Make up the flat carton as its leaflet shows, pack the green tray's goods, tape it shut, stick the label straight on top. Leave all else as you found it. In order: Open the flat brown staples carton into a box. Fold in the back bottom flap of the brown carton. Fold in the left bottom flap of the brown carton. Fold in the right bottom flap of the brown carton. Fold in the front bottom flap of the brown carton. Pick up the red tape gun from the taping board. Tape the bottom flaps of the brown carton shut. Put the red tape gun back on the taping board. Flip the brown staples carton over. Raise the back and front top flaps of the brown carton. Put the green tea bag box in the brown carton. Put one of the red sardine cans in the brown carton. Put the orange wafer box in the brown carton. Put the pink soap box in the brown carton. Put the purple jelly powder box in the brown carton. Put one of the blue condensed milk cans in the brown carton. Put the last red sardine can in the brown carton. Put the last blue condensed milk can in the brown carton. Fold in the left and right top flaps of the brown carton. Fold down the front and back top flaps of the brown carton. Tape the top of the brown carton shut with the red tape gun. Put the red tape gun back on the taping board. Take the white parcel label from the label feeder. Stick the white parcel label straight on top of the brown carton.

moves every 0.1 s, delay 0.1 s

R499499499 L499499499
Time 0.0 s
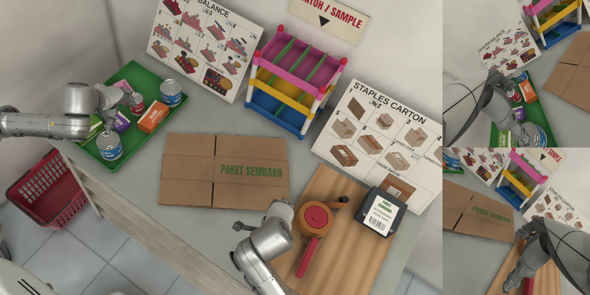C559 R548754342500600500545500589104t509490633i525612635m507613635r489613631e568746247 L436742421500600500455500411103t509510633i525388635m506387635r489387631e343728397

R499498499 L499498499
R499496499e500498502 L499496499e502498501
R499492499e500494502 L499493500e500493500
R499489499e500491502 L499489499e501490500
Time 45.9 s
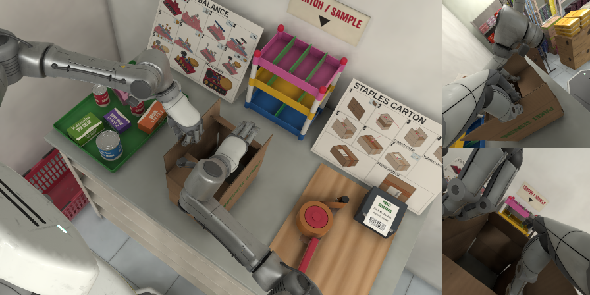C559 R522739390520593530550464579104t506460614i525643612m507642613r489643609e552718285 L486728394500600500420500560000t517459633i524445635m506444634r488445631e382663405

Lt497471487
Lt497471487
Lt497471487
R505506499503500498500t500502502i500496504m500496504r500497503 Lt497471487
R504506499502500499500t501506504i500493507m500493507r500493507 Lt497471487
R504507499500500500500t501508508i500490509m500490509r500490509 Lt497471487
R504508498499499501500t501510510i500489509m500490509r500489509 Lt496471487
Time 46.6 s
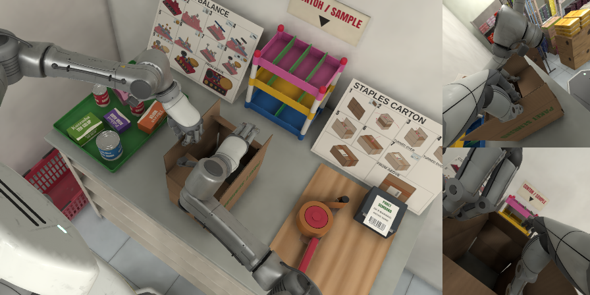C559 R522739390519594529551466579104t506461615i525637617m507637618r489638614e551718286 L486728394500600500420500560000t517459634i524445635m506444634r488445631e382663405

R503507497499499501500i500489509m500489509r500489509 Lt496471486
R503507497500500501500t501510508i500489508m500489508r500490508 Lt496471487
R503505497500500501500t501509505i500495504m500494504r500496503 Lt496471487
R502503496499499502500t502512505i500501498m500499500r500496503 Lt496471487
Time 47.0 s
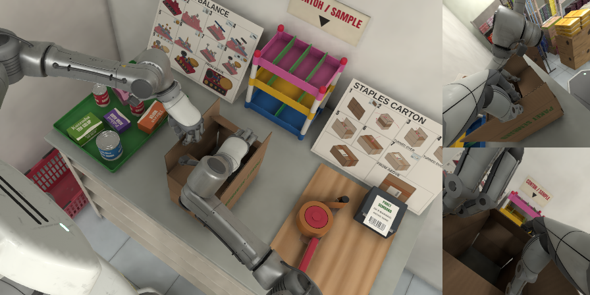C559 R522741389516596524552471580104t506467622i525624628m507624629r489624625e551718286 L486728395500600500420500560000t517459634i524445635m506444634r488445631e382663405

R502503496498499502500t502514506i500503497r500496502 Lt496471487
R502504496498499503500t501511505i500499501m499499500r500496503 Lt496471487
R501503496498500504500t499501501i500494504m499496502r500499500 Lt496471487
R501503496497500505500t499498500r500499500 Lt496471487
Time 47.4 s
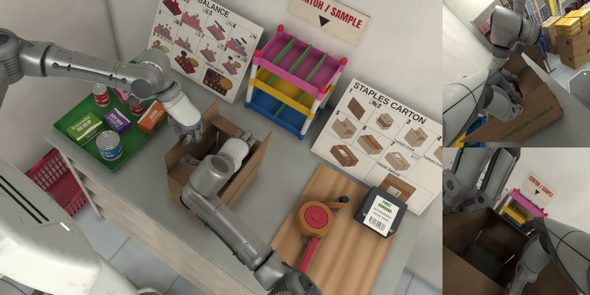C559 R521742388511597521552476582104t507479627i525625627m507624628r489621627e552718285 L486728395500600500420500560000t517459634i524445635m506444634r488445631e382663405

R501504496495500506500t499500500i500494503m499496502r500499500e504497501 Lt495471487r501505498
R502504496494499506500t499501500r500501500 Lt495471487
R502505496494499507500t499500500 Lt495471487
R502506496493500508500t499500500i500497501m499498501r499500500 Lt495471487
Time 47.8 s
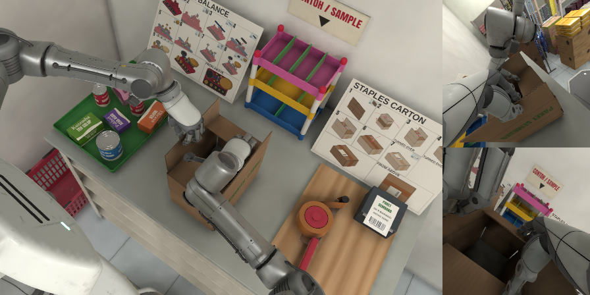C559 R521743387503599515553486583104t508480629i525620630m507620630r489621627e553717285 L486728395500600500420500560000t517459634i524445635m506444634r489445631e382663405

R502507496492500509500t499500500i500497501r500499500 Lt495471487
R502507496492500508500t500507501i499496502m499497502 Lt495471487
R502505496494500506500t499507501i499496502m499496502 Lt495471487
Rt499507501 Lt495471487
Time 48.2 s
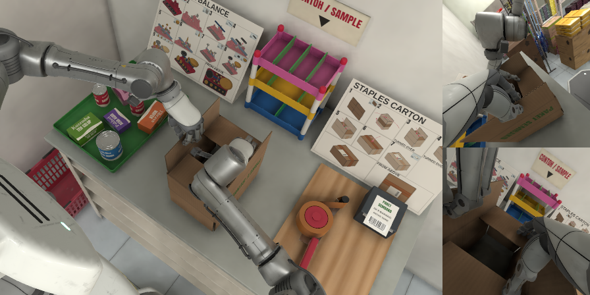C559 R520745386492600506554499584104t508485630i525616632m507621630r489620627e553717286 L486728395500600500420500560000t517459634i524445635m506444634r489445631e382663405

Rt499506501i500498501 Lt495471487
Rt499502500i501500500 Lt495471487
Rt499499499i500502499m499496501 Lt495471487
R501503498t498496499i500505498m499499500r500503499 Lt495471487
Rt498486495i500515491m499509493r500512492 Lt495471487
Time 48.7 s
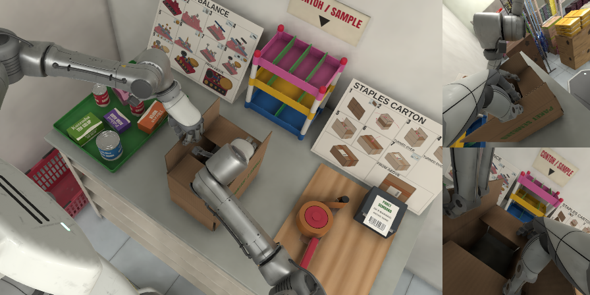C559 R520745386491599505554501584104t509487630i525614633m507621631r489620627e553717286 L486728395500600500420500560000t517459634i524445635m506444634r489445631e382663405

R501504498t497479490i500523484m499520485r500515488 Lt494471486
R501504498t498478486i500522482m499517487r500516486 Lt494471486
R500504498t498482486m500510491 Lt494471486
R500504498t498482484i500506494m500508491r500507493 Lt494471486
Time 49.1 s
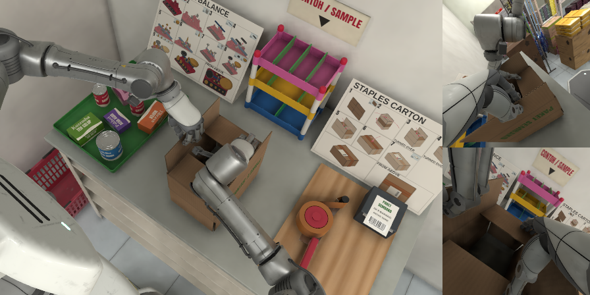C559 R521746386491599505554501584104t507477626i525636618m507638617r489636615e553717286 L486728395500600500420500560000t517459633i524445635m506444634r489445631e382663405

Lt494471487i498515493
R501503499t500497495m499505495r500502498 Lt494471487
R501503500t500498498m499502499 Lt494471486i497513494
R501504499m500498503r500501500 Lt494471486i495508496
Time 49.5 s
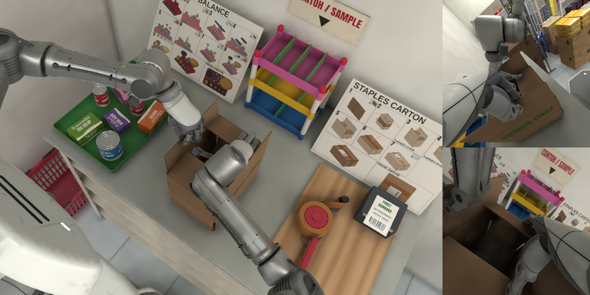C559 R520747386491599505554501584104t506462615i525643611m507645608r489643608e552717286 L486728395500600500420500559000t517459634i528446635m506445634r489445631e382663405

R501505499i500499501 Lt494470486
R502506500m500497503 Lt494471486i495510495
R502506500 Lt494471487i496513495
R501506499m500498502 Lt494471487i496513494
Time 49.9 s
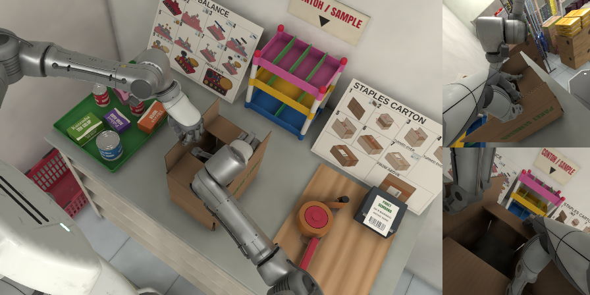C559 R520748387491599505554501584104t506460614i525642612m506644611r489644608e552717286 L486728395500600500420500559000t517459633i526445635m506445634r489445631e382663405

R501506499m500498503 Lt494471487i497514494
R502507500 Lt494471487
R502507500i501502499 Lt494471487
R502507499m500497503 Lt494471487i496512495
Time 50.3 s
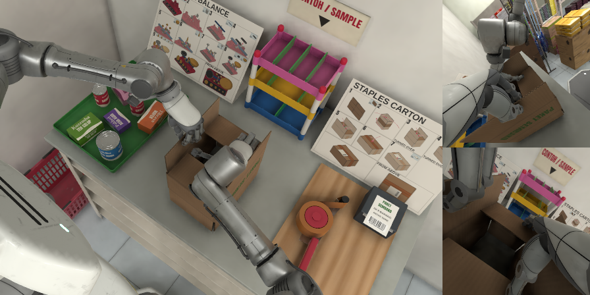C559 R520749387492600505554500584104t506460614i525641613m506644611r489644608e552718286 L486728395500600500420500559000t517459634i526445635m506445634r489445631e382663405

Rm500496504 Lt494471487i495511495
Ri500502498m500495504 Lt494471487
Rm500494504 Lt494471487i496513494
R501505499i500501500m500494505 Lt494471487i497515493
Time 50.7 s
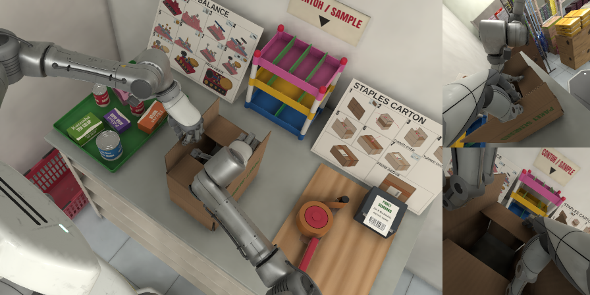C559 R520749387492600506554499584104t506460614i525642612m507645611r489644608e552718286 L486728395500600500420500559000t517459634i524445635m506445634r489445631e382663405

Ri500500501m500494505 Lt494471487
Ri500499501m500493505 Lt494471487i499516492
Lt494471486i500517491
Rm500492505 L501499499t496485494i502511495m500504498r500503499
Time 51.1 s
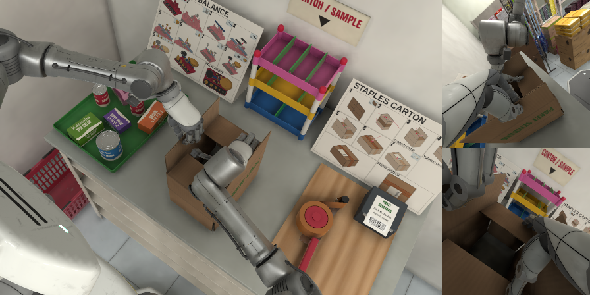C559 R520749387492600506554499584104t506460614i525643612m507645611r489644608e551718286 L486728394500600500420500560000t517459634i520445635m506445634r489445631e382663405

Rm499492506 L502498497499499499500t500499500i499500500m500499500r500499500
L503497494498499497500t500501500i497499500
Rm499491506 L504495492497499495500i499499500m500499500r500499500
L508495489495499493500t500499499i499499500m500499500r500499500
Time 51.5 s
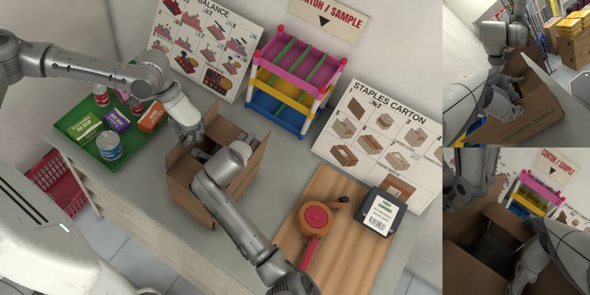C559 R520749387492600506554499584104t506460614i525642612m506644611r489644608e551718286 L487727394502600499419502559001t516462634i521444635m506444634r489444631e382664404

Rm500491506 L512497488493499490500i499498500m500498500r500498500
L516499488490499485500t500499498i499494500m500494500r500494500
L518503487488500482500t500500498i501488501m500492500r500489500
Rm502490507 L518506486487500480500t500501498i502488501m500492500
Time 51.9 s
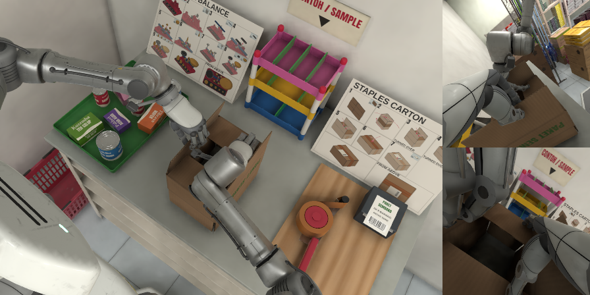C559 R520749387492600506554499584104t506460614i525642612m505644611r489644608e552718286 L492726389516598488420520557013t515471635i520442635m506441634r489442631e379669403

L517509487486500479500t500501498i502487500m500491500r500488500
Rt500500499 L514511489485500478500t500502498i502488500m500490501r500487500
Rm503490506 L511513490485500478500i502491500m500488501
L508516492486500479500i502496500m500492501
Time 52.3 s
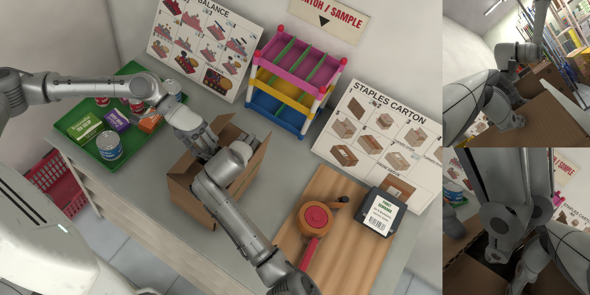C559 R521749387493600506554499584104t506460614i525642612m505644612r489644608e552718285 L499728383543585469431553549038t513482634i523426635m506429634r489426631e378688395

Rt500500499 L504518494487500481500t501494499
Rt500500499m503490506 L500520496489500484500t501495500i501500500e511539472
R500504499t500500499 L497520497492500488500t500497501
R500496499t500500499m503489506 L496518498495500493500t500500502
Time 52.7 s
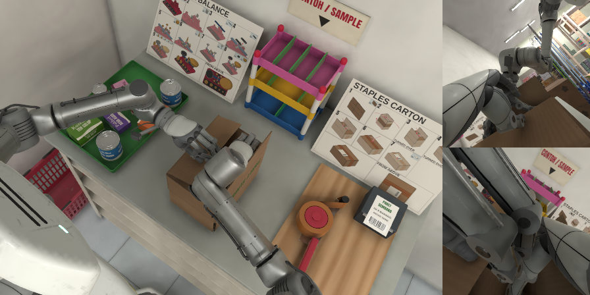C559 R521749387492600506554499584104t506460614i525642612m506644612r489644608e552718286 L501734381563563455448577537039t514477632i525422635m506422635r489421631e380707382

R500482499t500500499e505491509 L497515498497500496500t499503502
R501467499499500502500t500501500e508487512 L498510497t499507502
R502454499501501501500t500499499m499504497e508486514 L498505497t498509502
R504449498504501499500m498509495e508486513 L498502497500500500500t498511502
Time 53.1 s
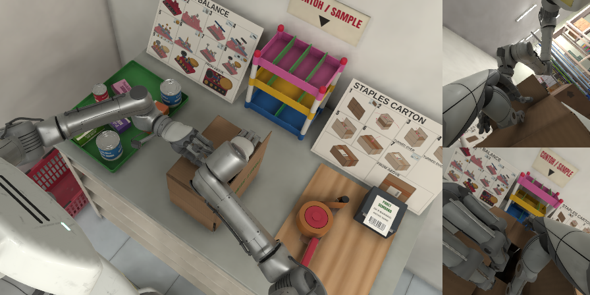C559 R521742387491599505554501584104t506462616i525642612m509633618r489644608e553715288 L500739381568556452454583532033t515471633i525422635m506421635r489421631e381713377

R507447499507502498500m498508495e508487510 Lt498512502
R517455502509503500500e512488502 Lt498513501
R532472507509502503500m499502499 Lt498513501
R545487511508500506500 Lt498514501
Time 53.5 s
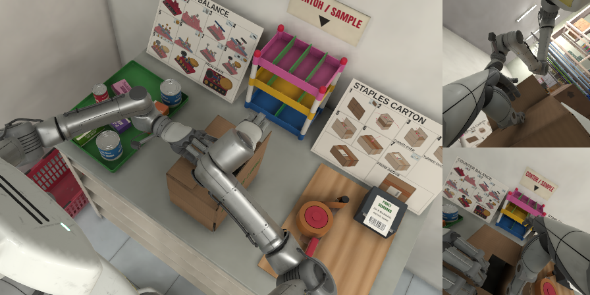C559 R526720388492598517557491581104t506461615i525642612m507642612r489644608e560709289 L500738381568556452455583532036t515474634i525422635m506421635r489421631e381713377

R553496513507499509500 Lt498514501
R551499512506499509500 Lt497515501
R540500510505500507500 Lt497516500
R525500506504500505500 Lt497517500
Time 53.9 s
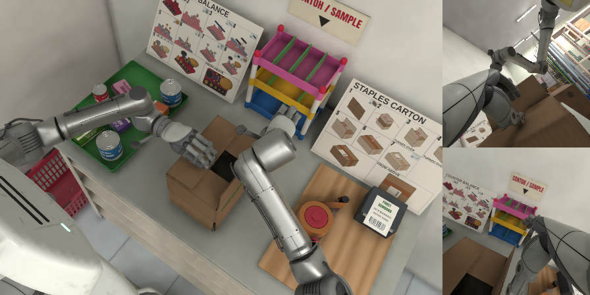C559 R544718393482595524557490581104t506461615i525642612m506643612r489644608e566707282 L500738381568556452454583532036t514474634i525422635m506421635r489421631e381713377

R510500502 Lt497517500
Lt497518501
Lt497518501
Lt497518501
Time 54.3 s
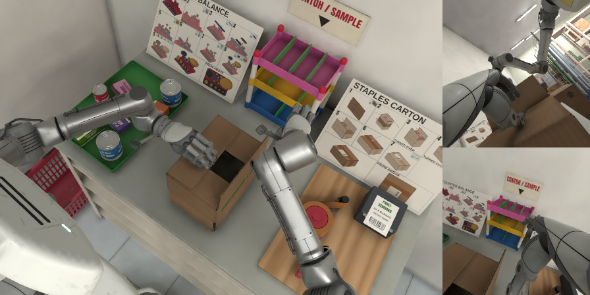C559 R551718395478593528558490581104t506461615i525642612m506643612r489644608e567707279 L500738380568556452454583532038t514476633i525422635m506421635r489421631e381713377

Lt497518500
hold
Lt497519500
R500500500
hold
R500500500
Lt497519501
hold
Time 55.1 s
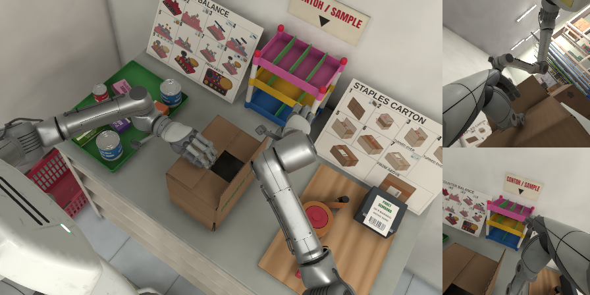C559 R551719395478593528558490581104t506461615i525642612m506643612r489644608e567707279 L500738380568556452454583532038t514476634i525422635m506421635r489421631e381713377

hold
R498504503501500501500t500504503i500496504m500496504r500496504 L499504500t496524499i500495500m500495500r500495500
R497509507502499503500t501507505i500493507m500493507r500492507 L499503500500501501500t496526499
R497515509503499505500t501509509i500490509m500490509r500490509 L498502500499501501500t496526499
R497518509504499505500t501511509i500489509m500489509r500489509e494508497 L498502501499501501500t496526499
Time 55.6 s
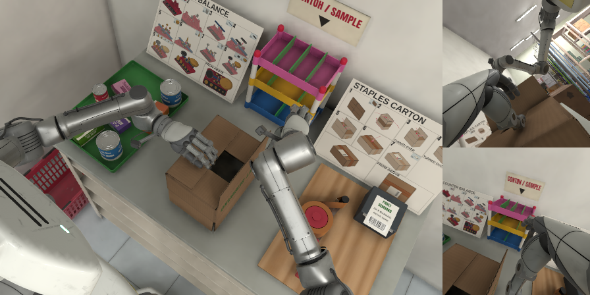C559 R550721397475592529557490581104t506466619i525637617m506638618r489638613e566708279 L500737380567556452454583533046t514480634i525417635m506417635r489417631e381712378

R493516509504499504500t500503504i500494505m500494505r500495504 Lt496525499
R486512509503500504500t500503502i500495504m500495504r500495504 L499503500t496524498
R478508511502500504500t500502500r500497503 Lt496524498
R473506513502500503500t500502500i500499500m500499500
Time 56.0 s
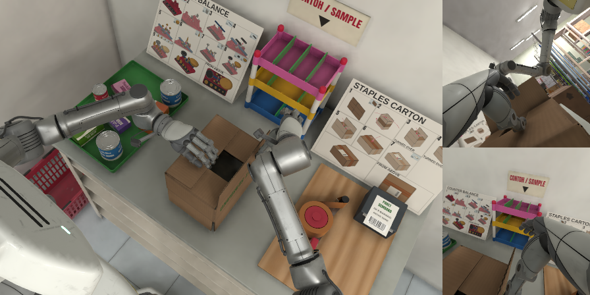C559 R546727401469589533557490581104t507473626i525628625m506629625r489629621e563712279 L500736380566556451454583532051t513484634i525417635m507417635r489416631e381712378

R473508513503500503500t499506502i500496501m500498500
R475512512503500504500t499516506i500490504m500494502 Lt497520498
R480518510503500504500t499518507i499489505m500493503 Lt497517498
R484522509503501504500t499515506i499493503m500496502
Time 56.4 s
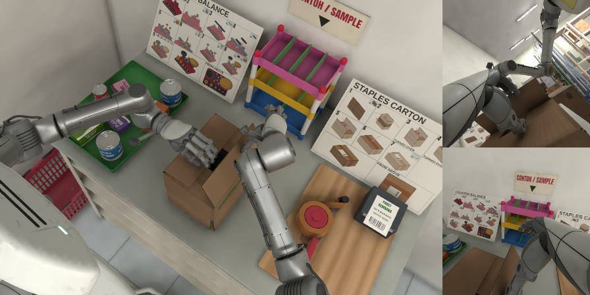C559 R536731407464586535556490582104t507477627i525621628m506624627r489628622e556715284 L499736381566557451453582532053t513487634i525417635m507417635r489416631e381711379

R489524507503501504500t500497498i500508497m500504499 L502506499501500500500t498515498
R493524505504501503500 L502506498503499502500t497517498
R496520503504501502500t499494496 L504507496510497509500t499507500
R498515500503501501500 L506507494518495515500t500502501
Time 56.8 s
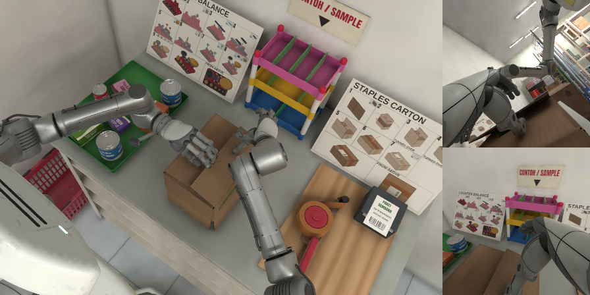C559 R531740410458582538557491582104t507476626i525626626m506626626r489628622e549720284 L500737380563564457447577537051t513484632i525417635m506417635r489416631e379709381

R498509499 L507507493523494519500t500499501e489456532
Rt500496498 L508506492524493520500t499502501i500504500m500502500
L506506493523494517500t499491499i499511498m500506498
L505505493520496514500t499508502i500499500m500499500e513458525
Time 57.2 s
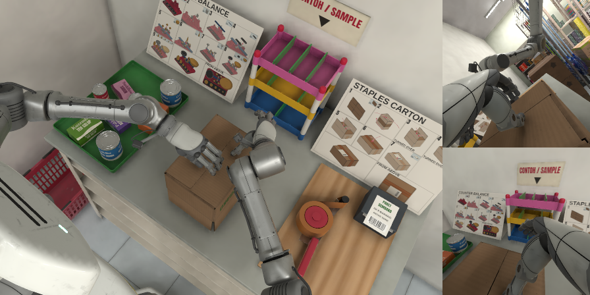C559 R531742410458582539557490582104t507476626i525626626m506626626r489628622e548721283 L502740379547587484428548551040t514475632i525419635m506418635r489416631e377693392

Rt500496498 L504505492519498514500t498511502
L504506493519498514500t497514502
L502507495517497511500t498514501
L501507497513497508500t497515501
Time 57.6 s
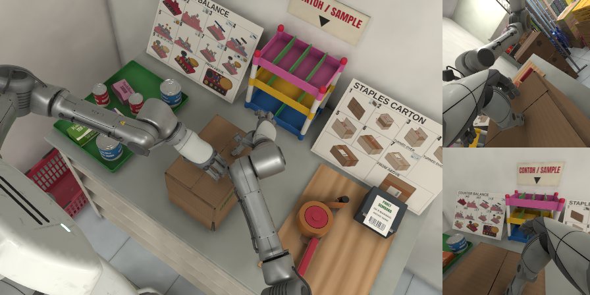C559 R531742410458582539557490582104t507476626i525626626m506626626r489628622e548721283 L503742377530595512420518558042t514476633i525417635m507416635r489416631e383684398

L499506499507499505500t497515501
Lt498514501
hold
Rt499496498 L498504502500499500500t498511501
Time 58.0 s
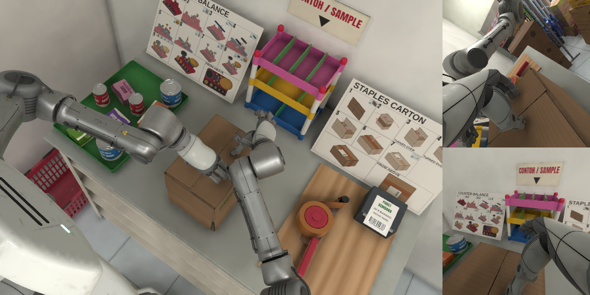C559 R531742410458582540557490581104t507476626i525626626m506626626r489628622e548721283 L503742377524595521419508558049t513482634i525417635m507416635r489416631e386687396

hold
hold
R505495496t500497498r500498501 Lt499508500
R510487492501499499500t501504501i500496503m500496503r500495503 Lt499507500
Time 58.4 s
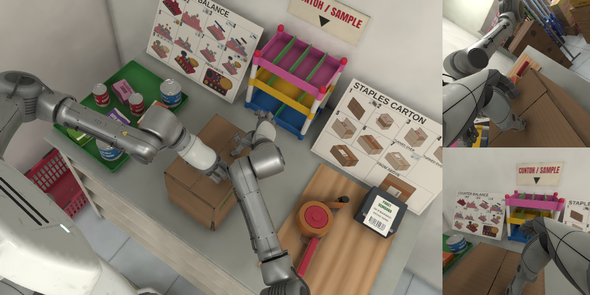C559 R531741410458582540558490581104t507475626i525626626m506626626r489627623e548721283 L504742377524595521418508557052t513485635i525417635m507416635r489416631e386688396

R517480485501496498500t501508503i500493505m500493505r500492505e526488489 Lt499506500
R522478479501493497500t501509505i500490507m500490507r500490506e536481483 Lt499503500
R525487472501486494500t501510505i500489506m500489506r500489506 Lt500502500
R525499466501480491500t501506503i500489505m500489504r500489504
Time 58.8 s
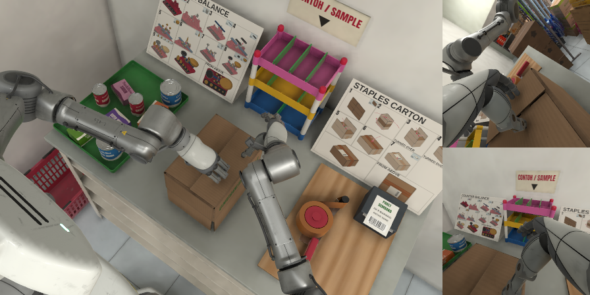C559 R538734403458583537551487585104t508483630i525618632m506618633r489618629e557717278 L503742377525595521419509557054t512487635i525416635m507416635r489416631e386688396

R525507463500476490500t500500499i500489502m500489501r500489502 Lt500501500
R524509462500475490500i500490501m500489501r500490500 Lt500500499i500500501
R524508463501475490500t500501500i500491500m500489500r500490500 Lt500499500
R524509462501474489500t501505503i500491500m500489500r499490500 Lt500499500
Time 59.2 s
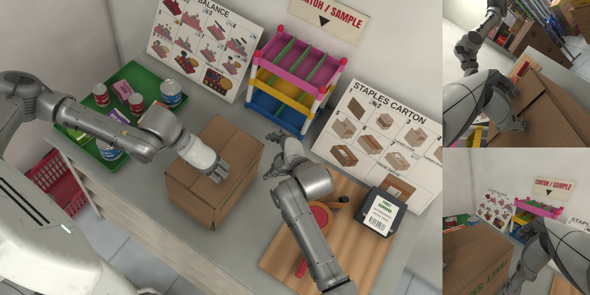C559 R548737387461589524517481597102t508486630i525603636m506603635r489603631e575702264 L504742377525595521419509558053t513486634i525415636m507416635r489416631e386688396

R524508462500474489500t501508503i500490500m500490500r499489500 Lt500499500
R524509462500475490500t501510502i500490500m500490500r500489500 Lt500498500i500502500
R523510463500476490500t502510501i500490500m500489500r500489500
R522512463500476490500t501508500i500496500m500495500r500495500 Lt500498500i500503500
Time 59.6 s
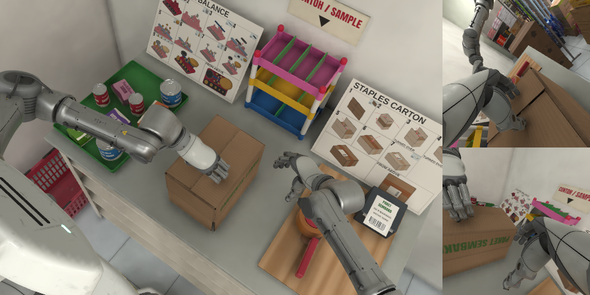C559 R558742370469594512478481596078t510496634i525591636m506590635r489589631e589680256 L504742377525595521419509558052t513484634i525414636m507416635r489416631e386688396

R522516464500477490500t501508500i500495500m500496500r500497500
R521520464500478491500t501509500i500496500 Lt500497499i500504499
R520524464500479491500t502510500
R520528465500480491500t502511500 Li500505499
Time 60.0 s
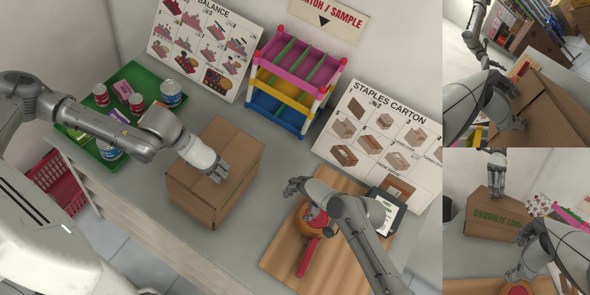C559 R568750354481598504446486583061t511507634i525584636m506584635r489585631e591674251 L504742377525595521419509557052t513484634i525414636m507416635r489416631e386688396

R520530465500481492500t500502500i500498500m500499500 Lt501496500
R520531465500482492500t500512499i500492499m500496499 Li500506500
R519530466500482492500t500502500i501500500m501500500
R518528467500483492500t500503500i500501500m501500500 Lt501496501i499507500
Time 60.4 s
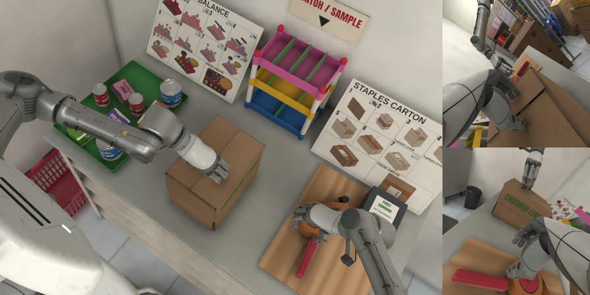C559 R577763339492600501424493565047t513518634i525579635m506582635r489585631e590677246 L504742377525595521419509557052t513483634i525414635m507416635r489416631e386688396

R514522474499486494500i500505500m500502500
R509515483499491495500i500502500m500501500 Lt501496500
R503507492500496497500 Lt501496500
hold
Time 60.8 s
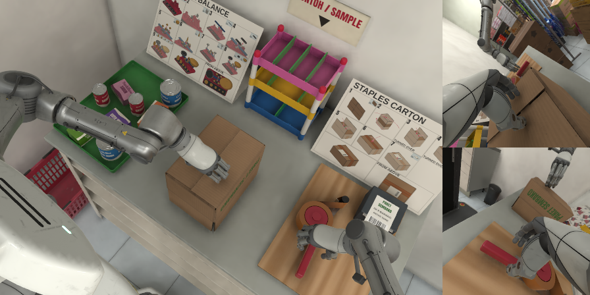C559 R582772329500600500414500550050t513517634i525584635m507584635r489585631e589680244 L504742377525595521419509557050t513483634i524417636m507416635r489416631e386688396

R499499500 Li501505499
R499499501499500500500
hold
R499499500
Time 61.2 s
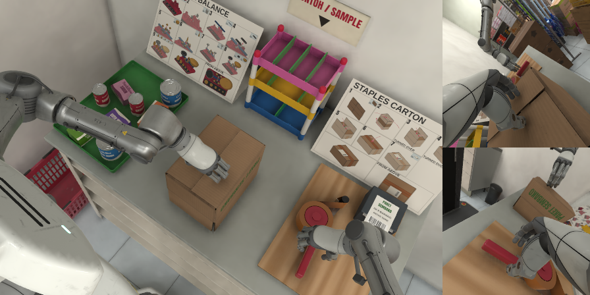C559 R582772329500600500413500550050t513517634i525584635m507584635r489585631e589680244 L504742377525595521418509557048t513482634i525418635m507416635r489416631e386688396

Rt500502500i500498500m500499500r500498500 Li500503500
R499504500t501505500i500495500m500495500r500495500
R498511500t501505500i500495500r500495500 Lt501497499i500502500
R498520500t501505500i500495500m500495500r500495500
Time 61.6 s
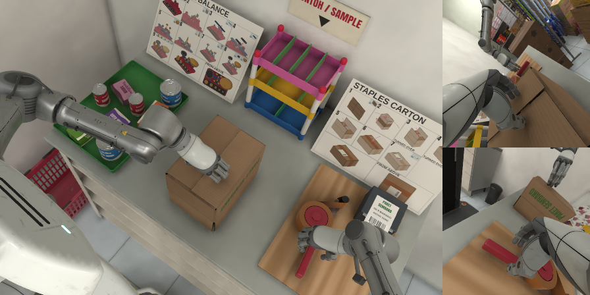C559 R582773329500600500413500550044t514520634i525580635m507581635r489581631e589680245 L504742377525595521418509557048t513482634i525418635m507416635r489416631e386688396

R499525500t501504500i500495500m500495500r500495500
R498527500t501504500i500495500m500495500r500495500 Li501502500
R499525500t501504500i500495500m500495500r500495500e493515511
R499520500t501504500i500495500m500495500r500495500e494511509 Lt500498500
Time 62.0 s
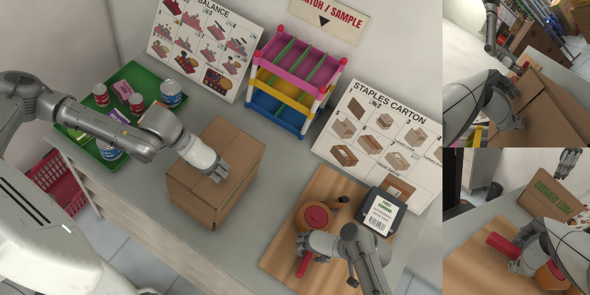C559 R582784329500600500413500550032t514526634i525574635m507574635r489575631e586687248 L504742377525595521419509557048t513481633i525417635m507416635r489416631e386688396

R499512500t501504500i500495500m500495500r500495500e496508507
R499505499t501504500i500495500m500495500r500495500 Li500502500
Rt501504500i500495500m500495500r500495500 Lt500499501
Rt501504500i500494500m500495500r500494500
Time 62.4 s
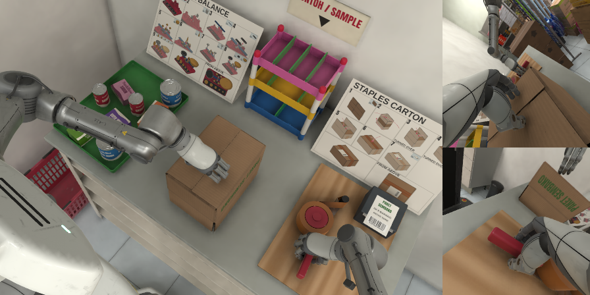C559 R582789329500600500413500550021t515530634i525569636m507567635r489568632e584690250 L504742377525595521418509557048t514481634i525417635m507416635r489416631e386688396

Rt501504500i500494500m500495500r500494500
R500502499t500499500i500493499m499500500r500500499 Lt500501500
Ri499492499m500501500
Ri499494499
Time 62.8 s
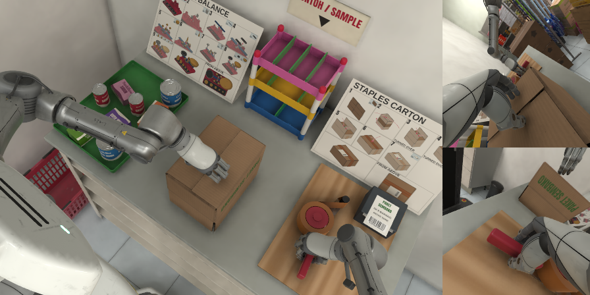C559 R582789329500600500413500550019t515530635i526565636m506566636r489566632e584690250 L504742377525595521419509557048t513480634i525417635m507416635r489416631e386688396

Rt502515496i498492497m500495498r500499500 Lt500501500
Rt503529491i498486494m500491497r500498499
Rt504536486i497481492m499489496r500496499 Lt500502500
Rt504533487i497480492
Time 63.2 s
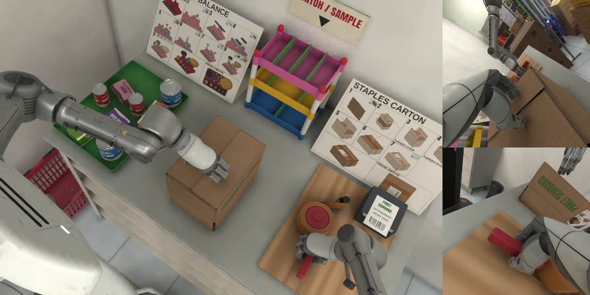C559 R582789329500600500413500550015t516533634i525563636m507564635r489566631e584690250 L504742377525595521419509557048t513481634i525417635m507416635r489416631e386688396

Rt503532487
Rt503532487r500496499 Li500501501
Rt503532487 Lt500502501
Rt501525491i497485494m500494498 Lt500503501
Rt503531490i499499499m500496499r500497499
